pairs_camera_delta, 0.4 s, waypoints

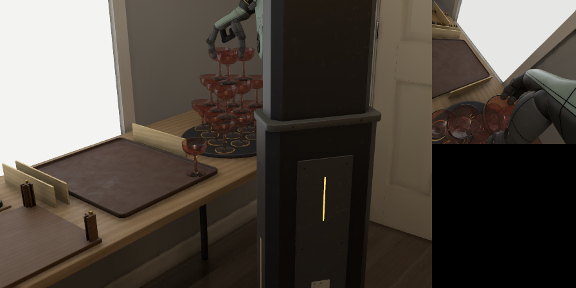R 41 -318 1940, 3 94 35, -95 -8 30, 75, tips 20 8 149, 31 103 150, 8 103 150, -13 51 67. Camera 1509, -3 -94 -35

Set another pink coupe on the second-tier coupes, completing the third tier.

position x=+0 y=+4 z=+2 rotation rx=+0.2 ry=+0.0 rz=+0.0 grip=-5 thumb thumb_x=+0 thumb_y=+1 thumb_z=+0 index index_x=+0 index_y=-1 index_z=+0 middle middle_x=+0 middle_y=+0 middle_z=+0 ring ring_x=+0 ring_y=+0 ring_z=+0
